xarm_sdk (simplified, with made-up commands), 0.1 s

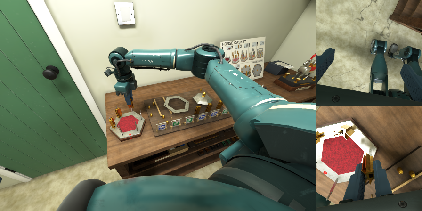R 540 -128 114, 0 0 -100, 77 -64 0, 16. L 304 263 233, 1 0 -100, 0 -100 0, 110. Base. Head -29 43. Camera 101 -41 485, 63 -36 -69, -49 -87 0
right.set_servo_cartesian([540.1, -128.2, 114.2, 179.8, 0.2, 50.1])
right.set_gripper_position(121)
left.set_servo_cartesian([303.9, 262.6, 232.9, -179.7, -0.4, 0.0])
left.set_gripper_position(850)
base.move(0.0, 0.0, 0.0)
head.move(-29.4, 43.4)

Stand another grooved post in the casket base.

right.set_servo_cartesian([540.1, -128.2, 108.8, 179.8, 0.3, 50.1])
right.set_gripper_position(0)
left.set_servo_cartesian([303.9, 262.6, 233.0, -179.7, -0.4, 0.0])
base.move(-0.2, -0.2, 0.0)
